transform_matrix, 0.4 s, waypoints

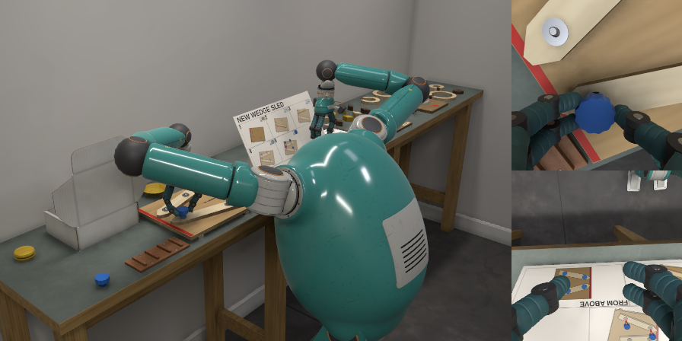R 317 -398 168, 0 0 -100, 0 100 0, 49, tips 0 -34 146, 12 32 147, -12 32 147. L 447 161 63, -1 0 -100, -52 -85 0, 27, tips 0 23 145, 12 -22 146, -12 -22 146. Base. Camera -727 1209 865, 59 -70 -40, -76 -64 0
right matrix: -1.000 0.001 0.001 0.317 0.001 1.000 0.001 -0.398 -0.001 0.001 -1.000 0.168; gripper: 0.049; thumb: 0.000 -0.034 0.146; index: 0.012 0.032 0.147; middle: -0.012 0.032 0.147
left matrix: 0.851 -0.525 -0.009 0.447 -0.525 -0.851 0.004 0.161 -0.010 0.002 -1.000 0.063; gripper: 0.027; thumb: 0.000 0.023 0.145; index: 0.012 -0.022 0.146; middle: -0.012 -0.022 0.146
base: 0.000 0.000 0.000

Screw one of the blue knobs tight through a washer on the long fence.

right matrix: -1.000 0.001 0.001 0.318 0.001 1.000 0.001 -0.398 -0.001 0.001 -1.000 0.168; thumb: 0.000 -0.033 0.146; index: 0.012 0.033 0.147; middle: -0.012 0.033 0.147
left matrix: 0.291 -0.957 -0.009 0.448 -0.957 -0.291 0.000 0.160 -0.002 0.009 -1.000 0.062; gripper: 0.013; thumb: 0.000 0.009 0.140; index: 0.012 -0.013 0.143; middle: -0.012 -0.012 0.144
